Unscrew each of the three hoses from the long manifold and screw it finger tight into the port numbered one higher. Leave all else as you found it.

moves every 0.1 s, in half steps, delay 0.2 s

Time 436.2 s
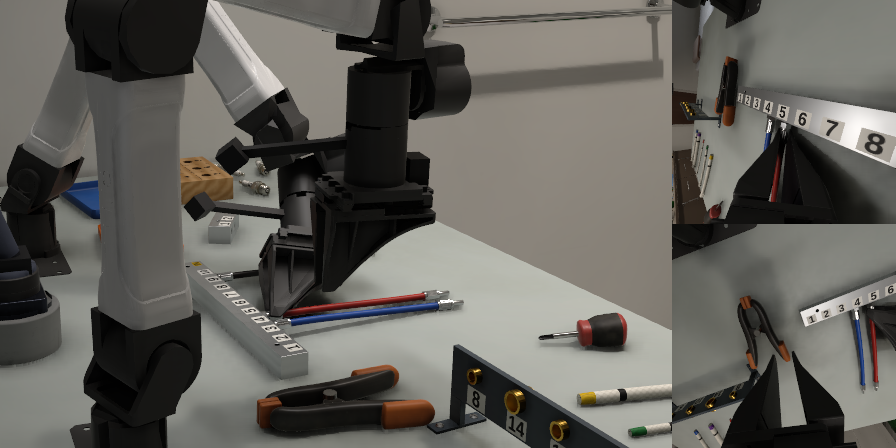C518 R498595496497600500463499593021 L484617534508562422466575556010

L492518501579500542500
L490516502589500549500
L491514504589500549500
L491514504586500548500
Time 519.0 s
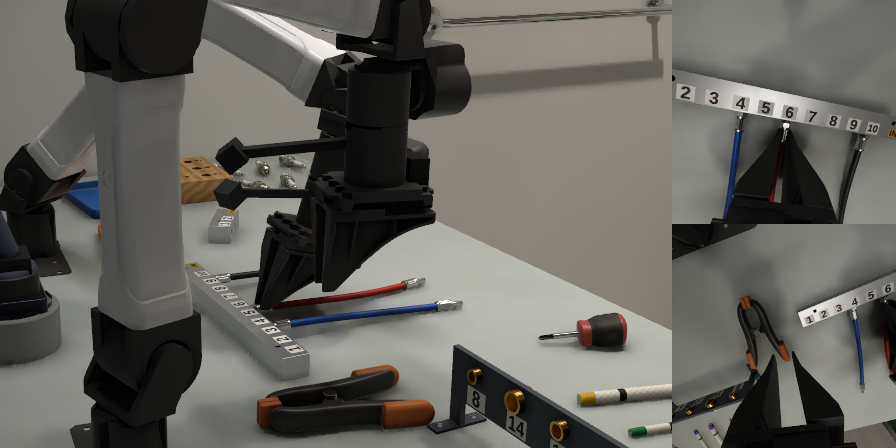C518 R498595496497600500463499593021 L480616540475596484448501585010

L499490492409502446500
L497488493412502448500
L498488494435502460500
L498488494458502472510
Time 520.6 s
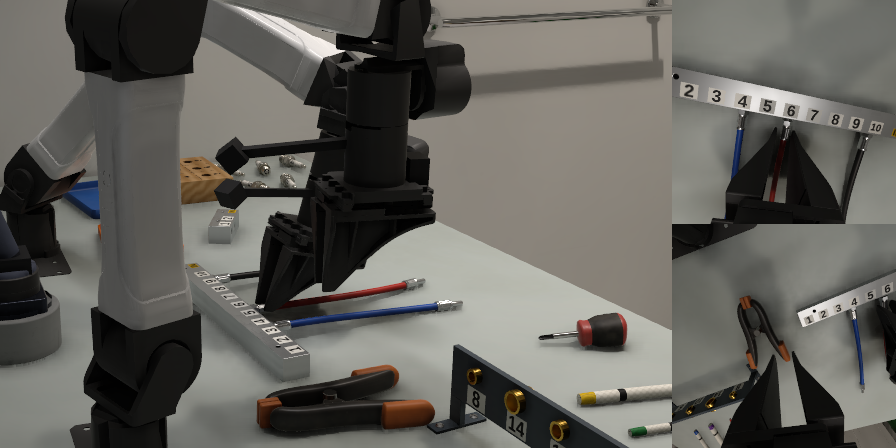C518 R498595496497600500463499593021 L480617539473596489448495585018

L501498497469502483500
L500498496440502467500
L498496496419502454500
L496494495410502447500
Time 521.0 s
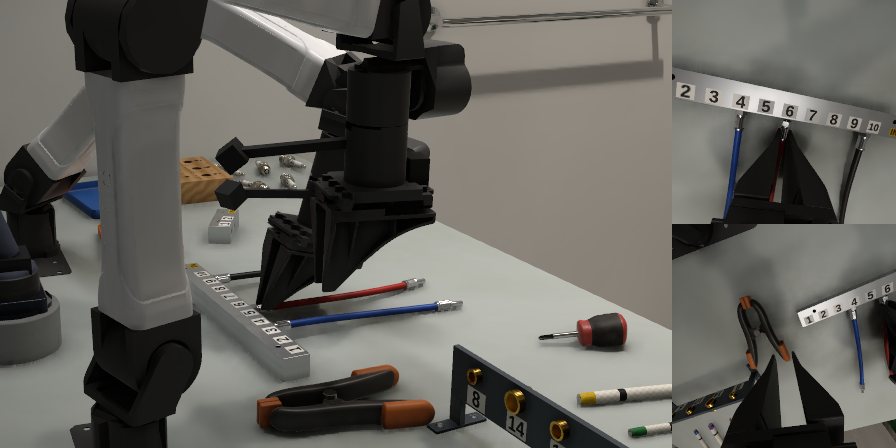C518 R498595496497600500463499593021 L481617540475596484448501585010

L496492495409502446500
L494490496413502450500
L494488496433502461500
L496490495458502474510
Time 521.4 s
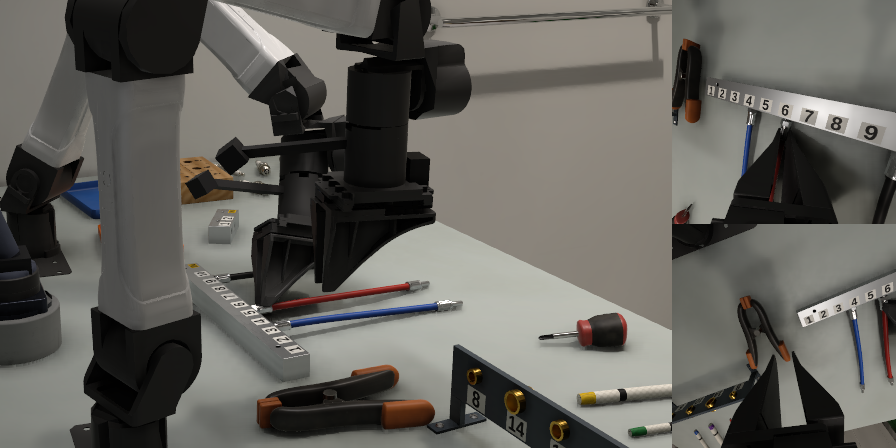C518 R498595496497600500463499593021 L480616540502579439456556571010

L497494493484502487509
L501498491504502500500
L499502494531500517500
L500506496560500533500
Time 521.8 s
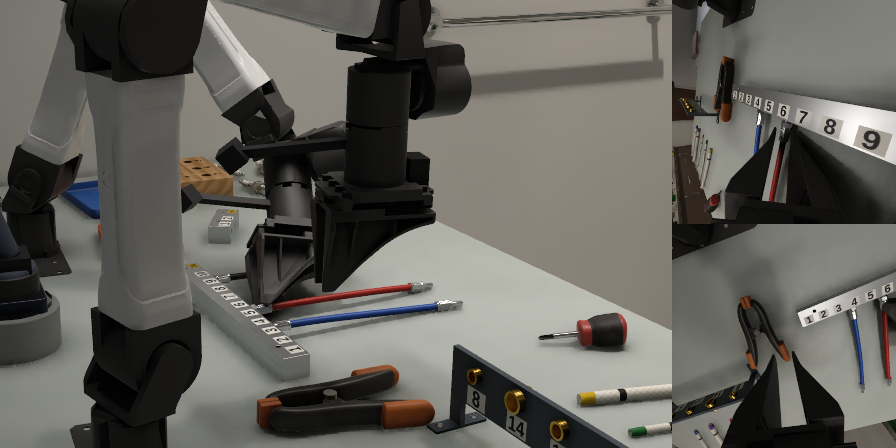C518 R498595496497600500463499593021 L480616539511563423466575557019

L503508497580500544500
L500510500589500551500
L494508502590500553500
L491502504586500552500
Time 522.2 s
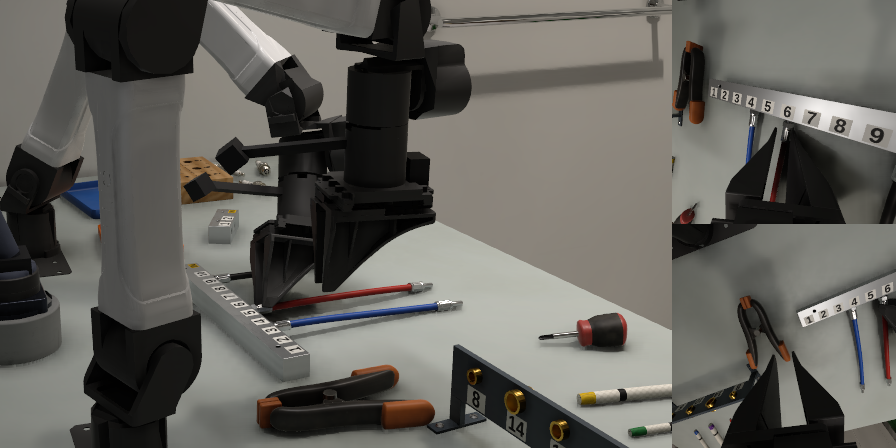C518 R498595496497600500463499593021 L481617538497585448454545577019

L493502503565500540500
L492506501542500526487
L494508501
L497508499511502506500
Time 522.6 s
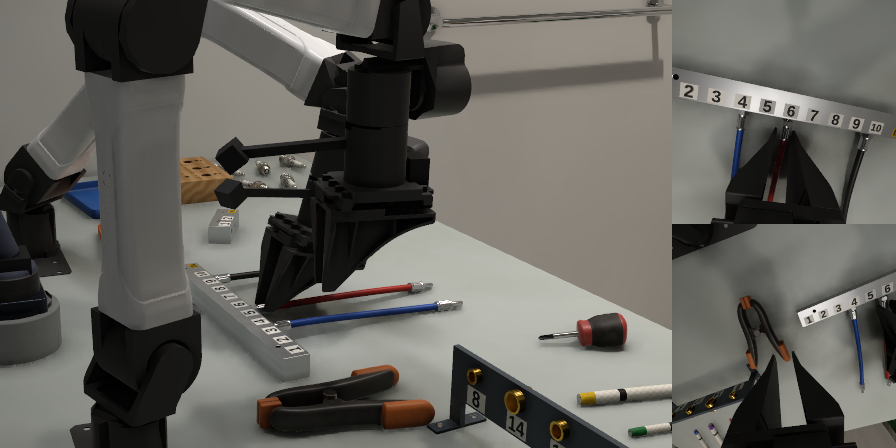C518 R498595496497600500463499593021 L480617539472596489448495585019

L497508499
hold
L497508499503500501496
hold
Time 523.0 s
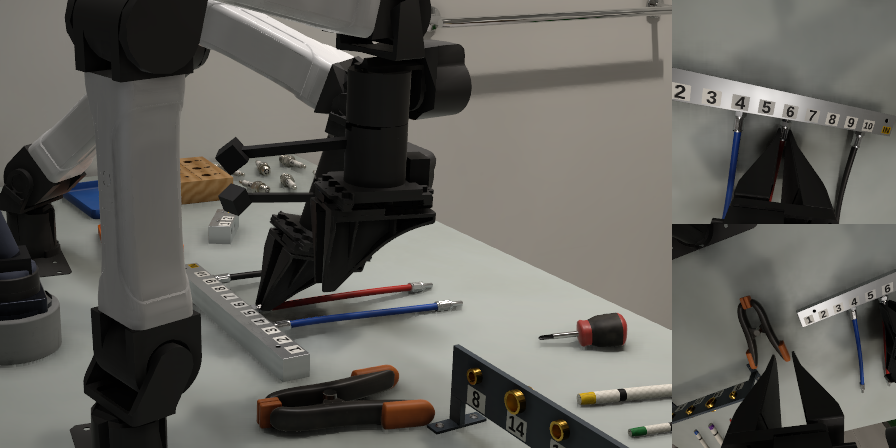C518 R498595496497600500463499593021 L480617539469595495449488585010

hold
L497510499503500503512
hold
L497508499
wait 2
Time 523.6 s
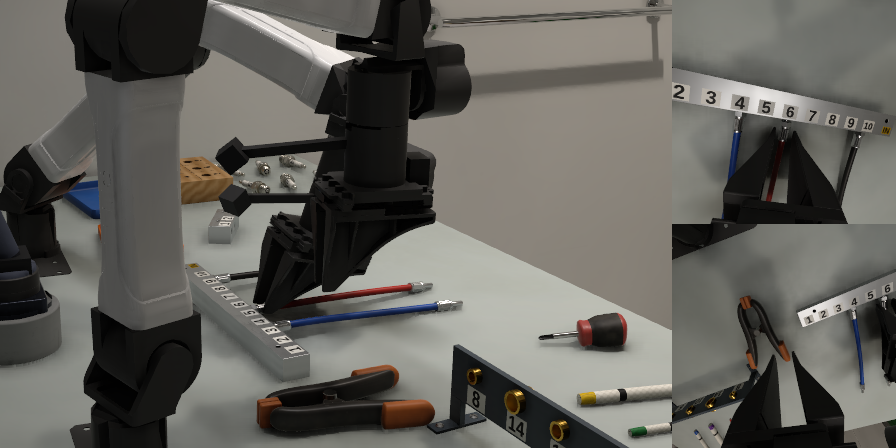C518 R498595496497600500463499593021 L480617539469595495449488585022

L501498497
L504490498
L504482498502500499500
L504478500
L504476500499500498500
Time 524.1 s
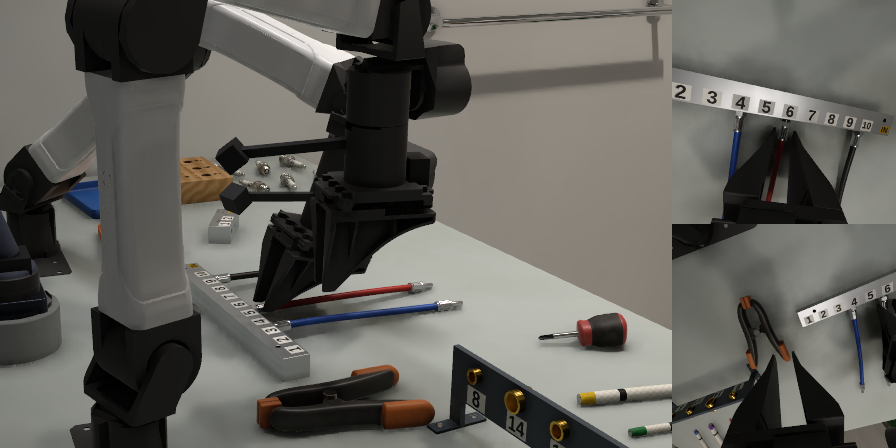C518 R498595496497600500463499593021 L480616539469595495449488585022

L504474500498500496500
L504478498498502494500
L504478498
hold
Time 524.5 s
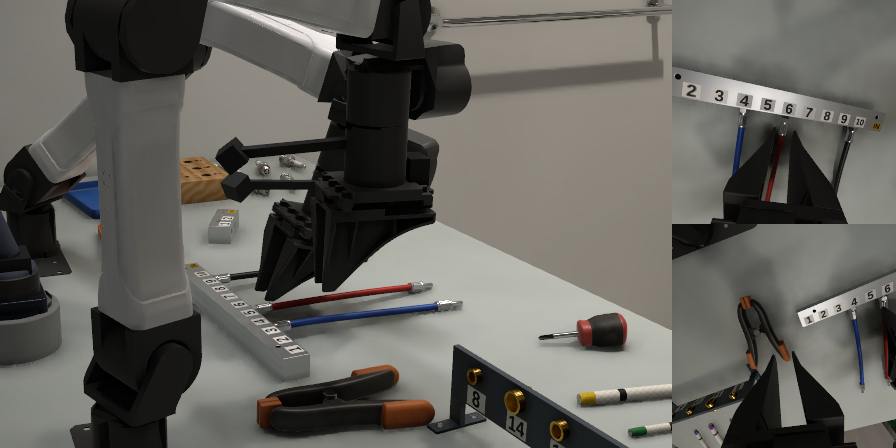C518 R498595496497600500463499593021 L481613539469595495448488585022

hold
hold
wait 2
L504488500500500496508
L504496500501500497500
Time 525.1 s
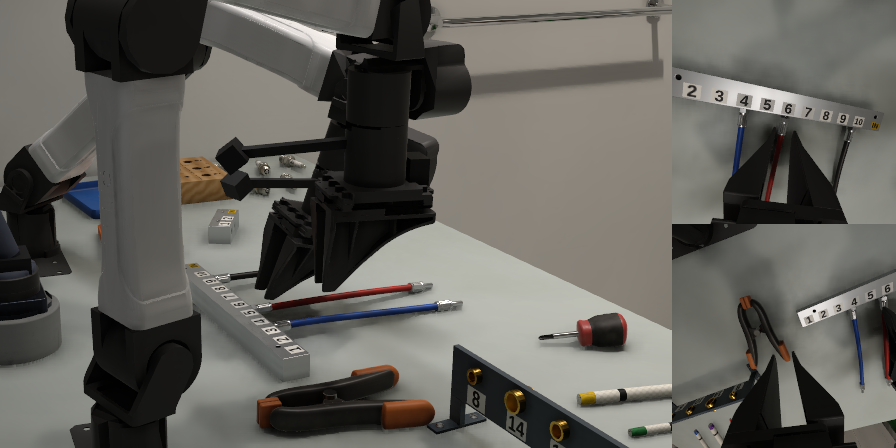C518 R498595496497600500463499593021 L481613539469595495449488585022

L505508502500500500500
L500520500501500502500
L497530499
L494536501
L490536502
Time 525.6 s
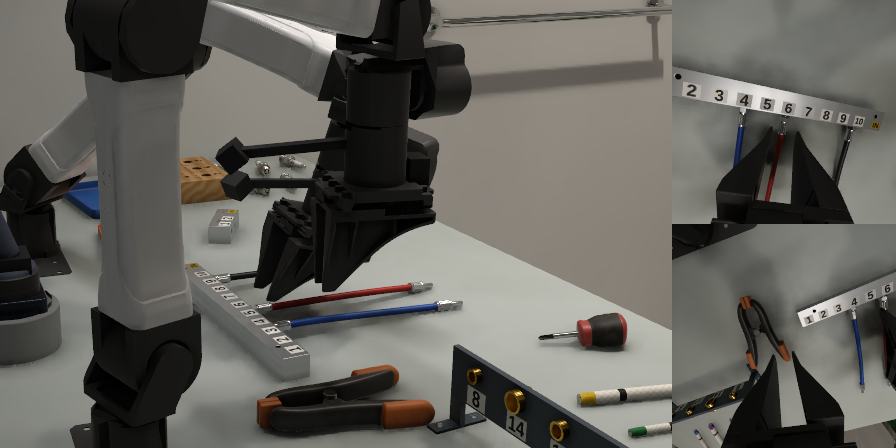C518 R498595496497600500463499593021 L481613539469595495449488585030

L493530503
hold
hold
hold
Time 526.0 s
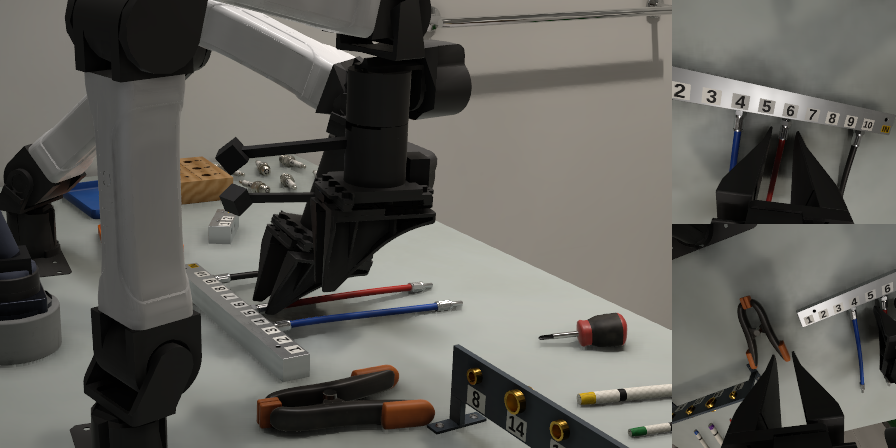C518 R498595496497600500463499593021 L480617540469595495449488585030

L496510500501500502489
hold
hold
hold
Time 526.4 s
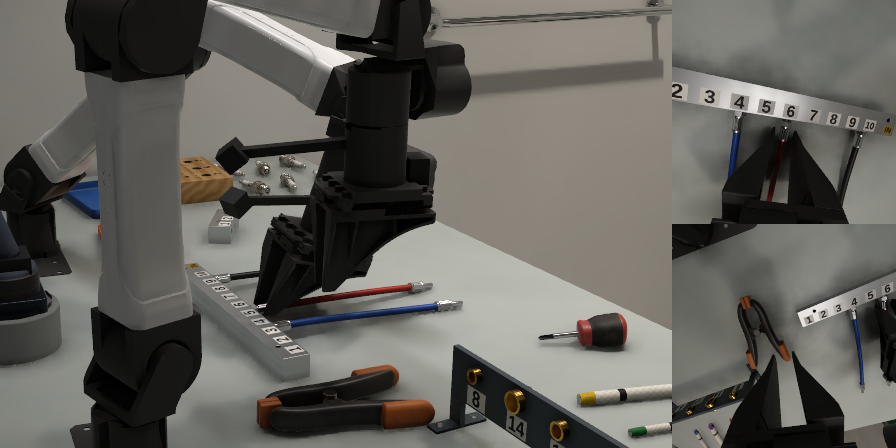C518 R498595496497600500463499593021 L480618539469595495449488585019

L497508499501498502488
hold
hold
hold
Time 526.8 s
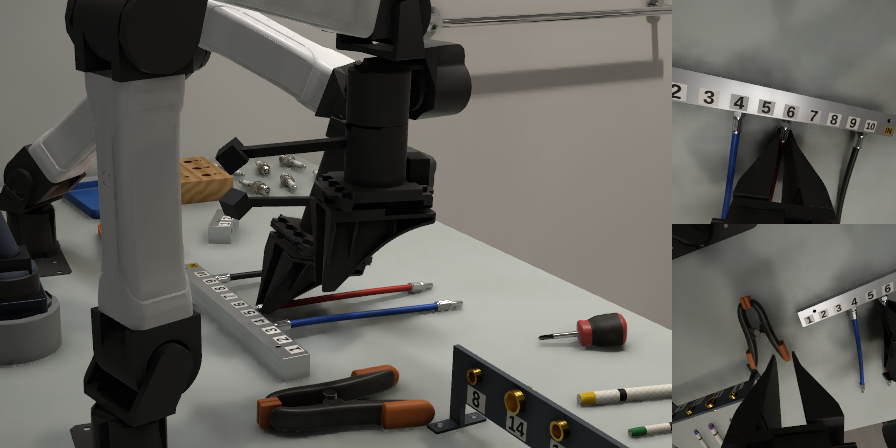C518 R498595496497600500463499593021 L480618539469595495449488585010

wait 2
L500498500497500497500
L502490499486500493500
L501488497463500479500
L501488497437500464500
L501486497419500452500
L499484498412502447500
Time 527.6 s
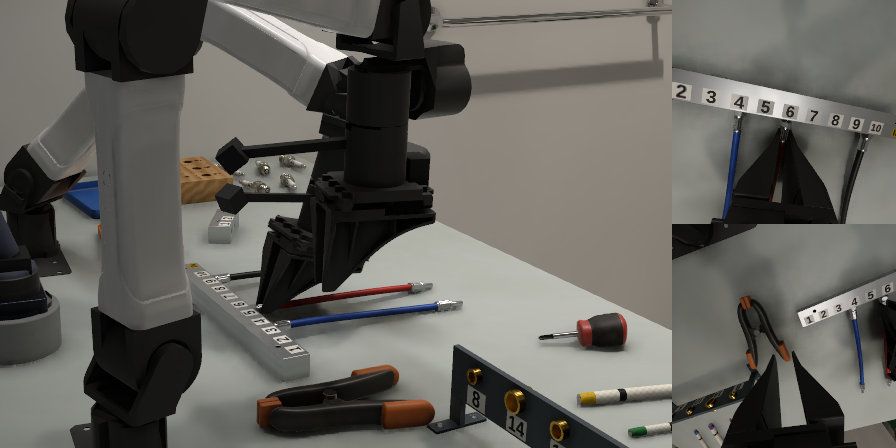C518 R498595496497600500463499593021 L480618540475596484448501585010

L497480499409502446500
L496480500413502450500
L494480501433502461500
L494482501458502474510
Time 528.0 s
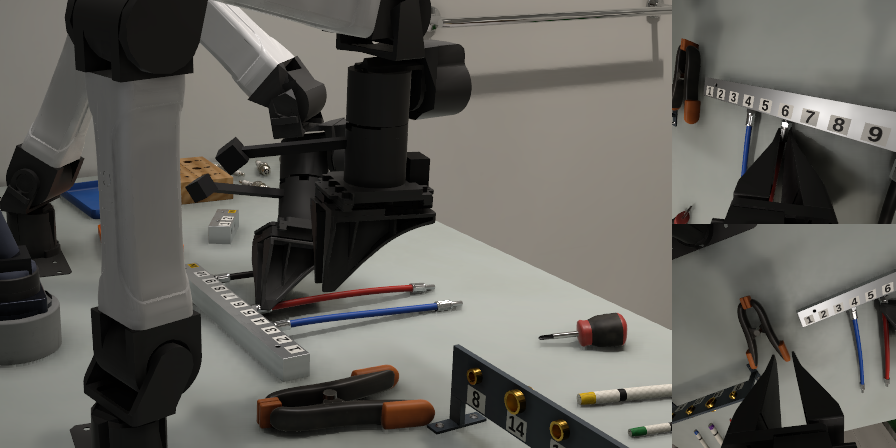C518 R498595496497600500463499593021 L481617539502579439457556571010

L497488497483500490509
L499496494503500503500
L500502496530500520500
L501506497558500534500
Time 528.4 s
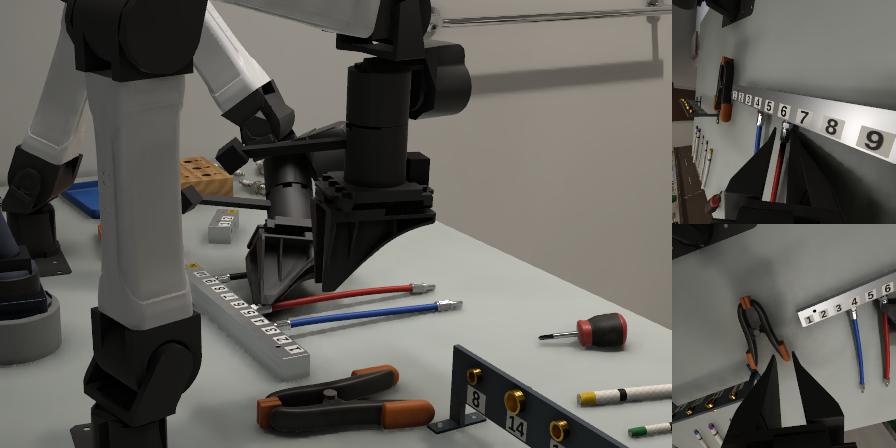C518 R498595496497600500463499593021 L480616539511563423466575557019

L502506495577500543500
L497508497587500550500
L492506501591500554500
L490502502588500552500
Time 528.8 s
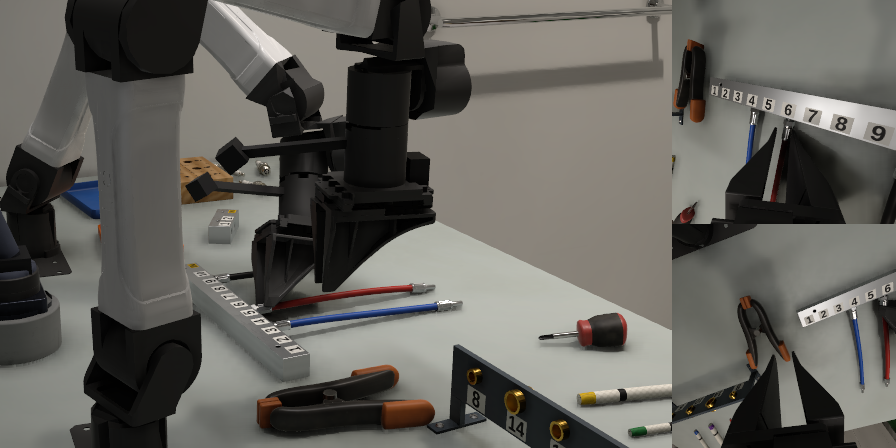C518 R498595496497600500463499593021 L481617539497585448454545576019

L490504502567500539500
L492508501541502524487
L496506502516502511500
L501500497495500498500
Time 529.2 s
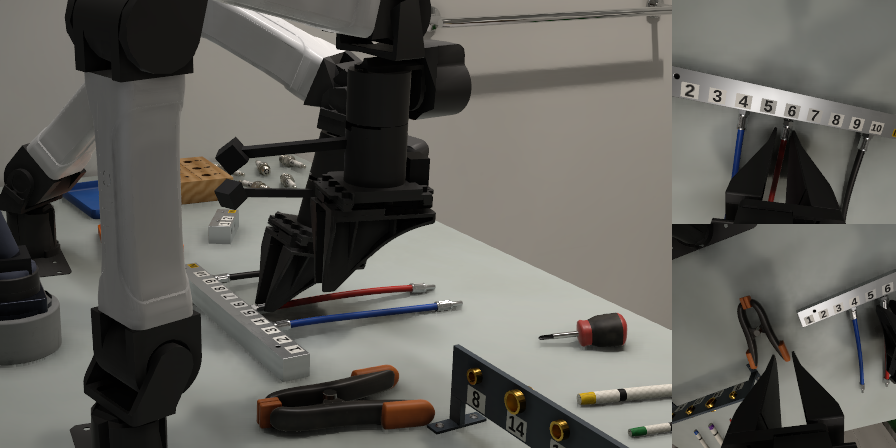C518 R498595496497600500463499593021 L480617539473596490448494585018

L502500495468500481500
L501498493439502465496
L501496493419502454500
L501494491410502447500
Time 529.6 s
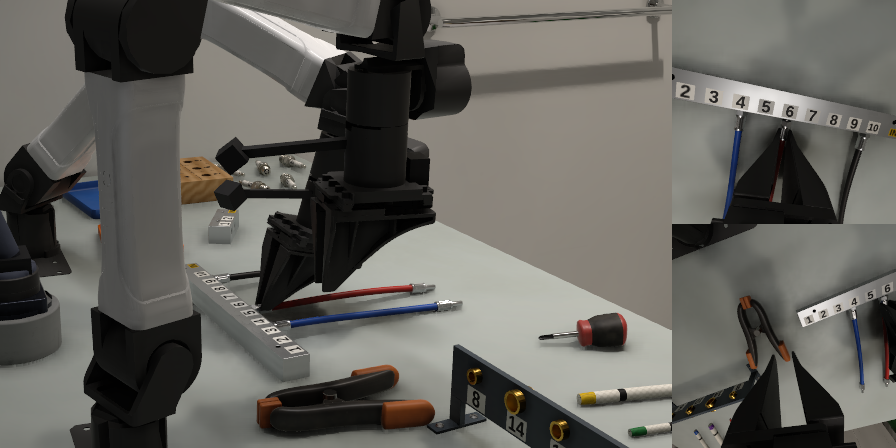C518 R498595496497600500463499593021 L480617540476596484448501585010

L499490492409502446500
L499488494412502448500
L499486494432502459500
L499488494458502472510
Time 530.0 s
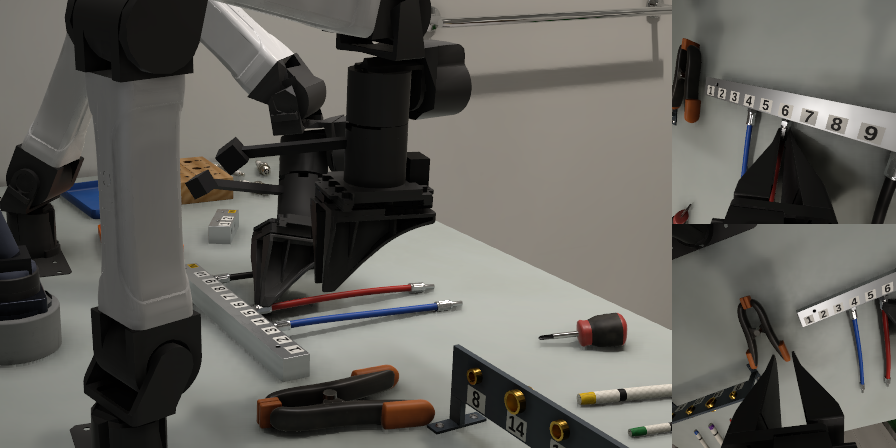C518 R498595496497600500463499593021 L480616539501579439456555571010

L501492493483502486509
L502498495504500498500
L503504497531500517500
L501506497558500534500
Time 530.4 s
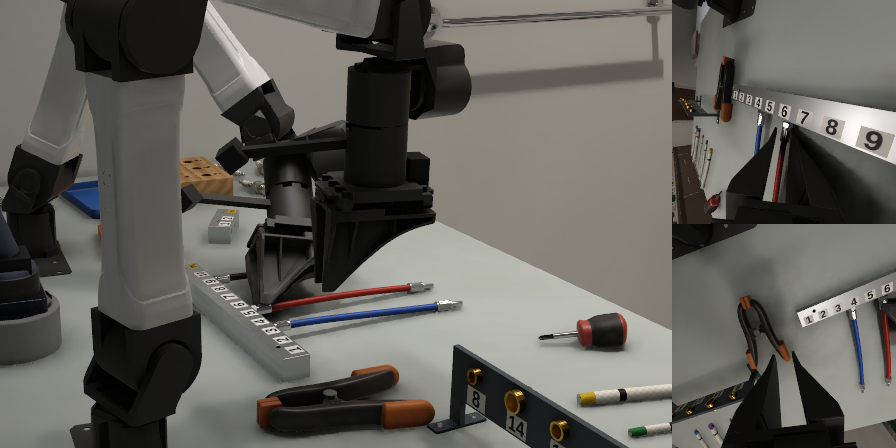C518 R498595496497600500463499593021 L480616539511563423465575557019

L505506496577500543500
L498510501587500550500
L493510503590500553500
L489506505586500552500
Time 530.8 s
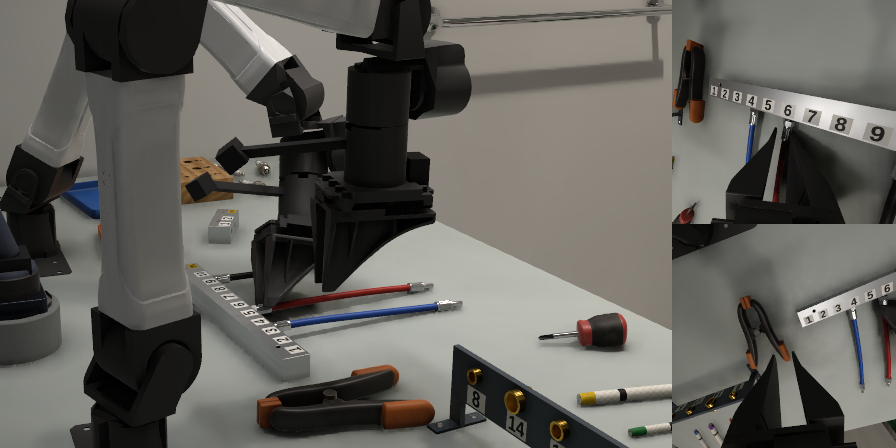C518 R498595496497600500463499593021 L481617538497585448454545576019

L490504502565500540500
L492504501542500526488
L496502500517502510500
L499498498497502499500
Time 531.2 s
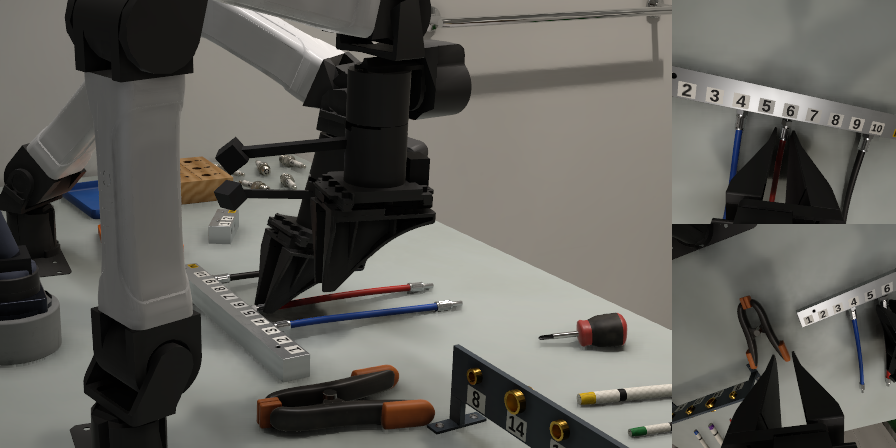C518 R498595496497600500463499593021 L480617539473596489448495585019

L502498499469502483500
L501496497439502465500
L498494496419502452500
L498492496412502447500
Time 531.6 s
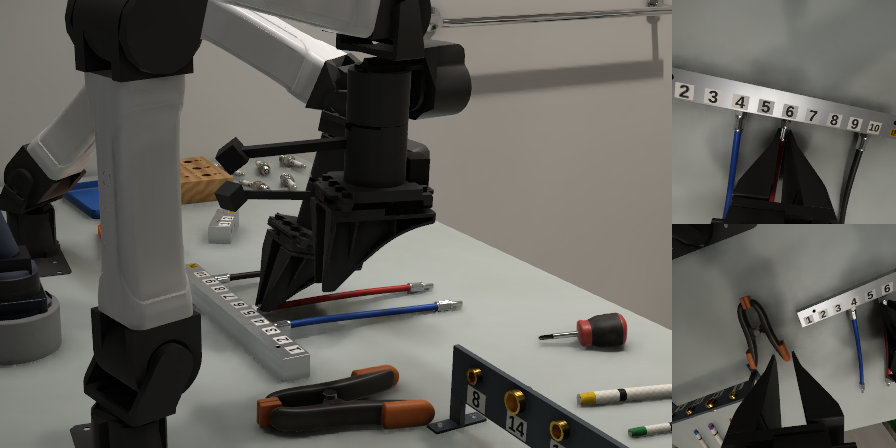C518 R498595496497600500463499593021 L480617539475596484448501585010

L497490497410502447500
L495488498414502448500
L495486498435502460500
L495488498460502474510
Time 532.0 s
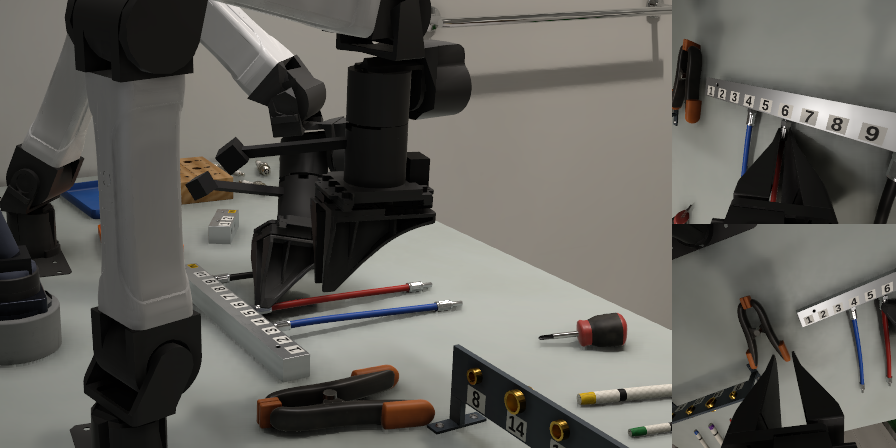C518 R498595496497600500463499593021 L480616539502579438456556570010

L498492496484502489509
L501498493504502500500
L502504495531500517500
L503508497557500532500
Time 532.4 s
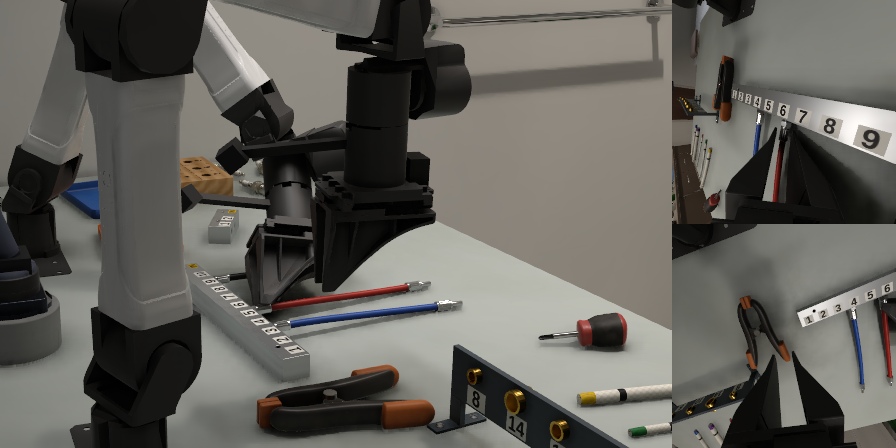C518 R498595496497600500463499593021 L480616539511563423465575557019

L506508498577500543500
L500510500588500552500
L494506501591500554500
L490500502588500552500
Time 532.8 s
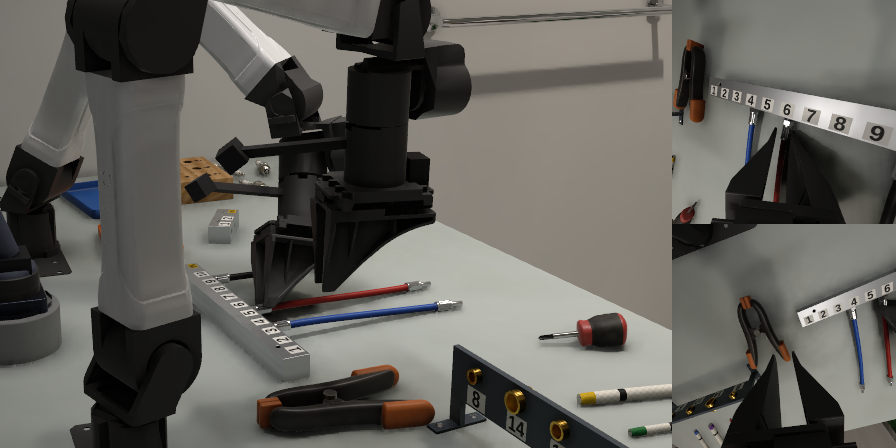C518 R498595496497600500463499593021 L481617539498585448454546576019

L490502502567502539500
L492506501542502526487
L494508501521500513500
L496508500509500507500
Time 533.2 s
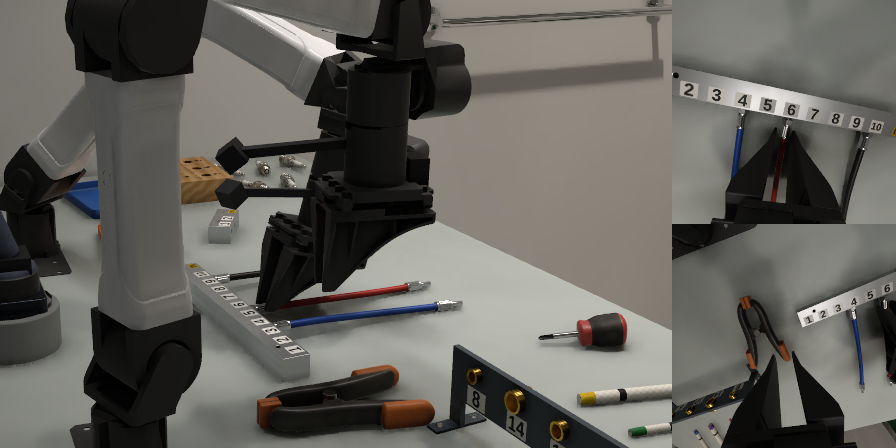C518 R498595496497600500463499593021 L481617539473596490448494585019

hold
L497508499
hold
hold
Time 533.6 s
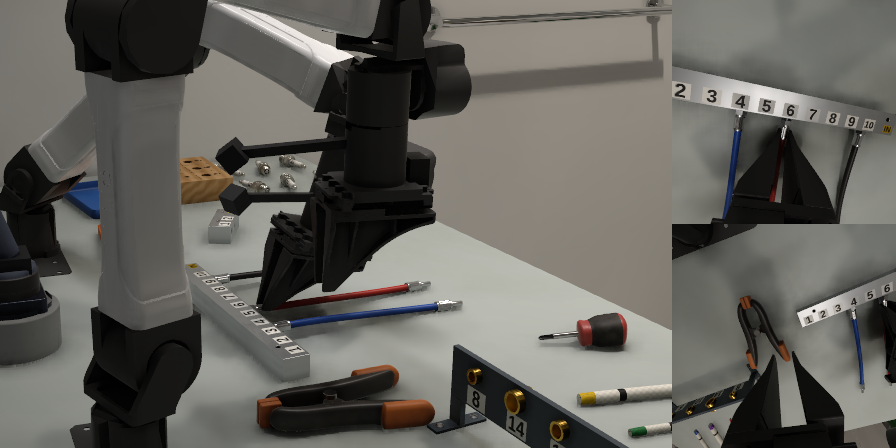C518 R498595496497600500463499593021 L480617539470595494449489585010

L497508499503500503512
hold
hold
L497506499
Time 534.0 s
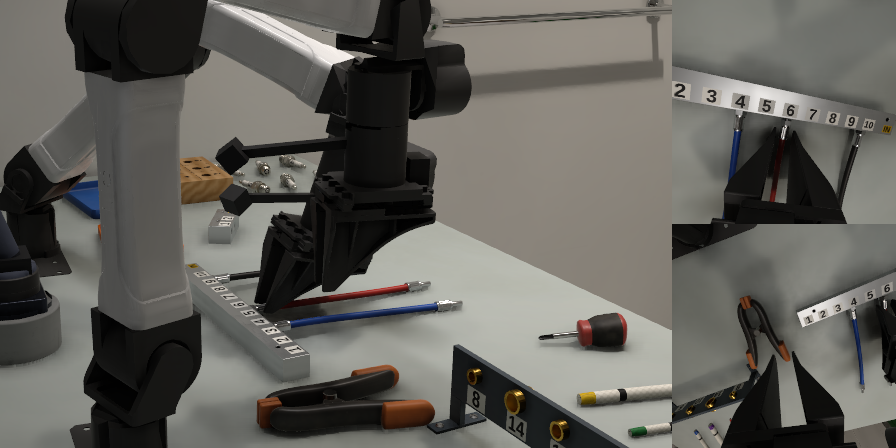C518 R498595496497600500463499593021 L480617539469595495449488585022

L497502499
L500496500
L504490498
L507482497502500499500
L508478499
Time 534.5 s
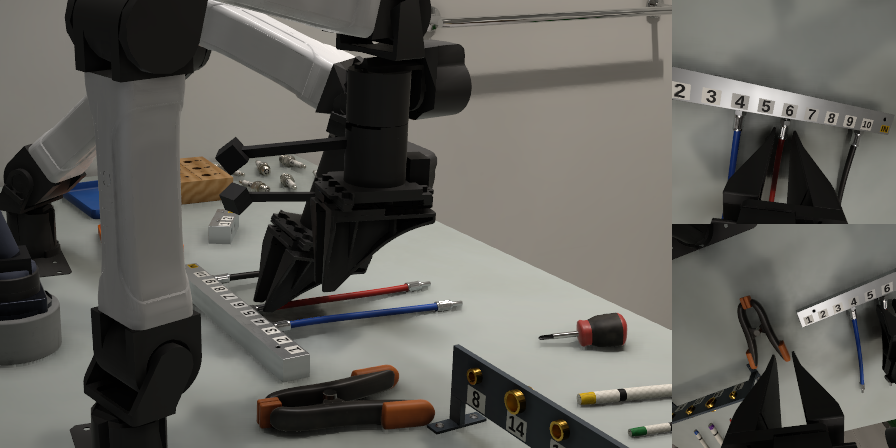C518 R498595496497600500463499593021 L480616539469595495449488585022

L506480499501500497500
L502482499499500498500
L502486499498500496500
L502486499
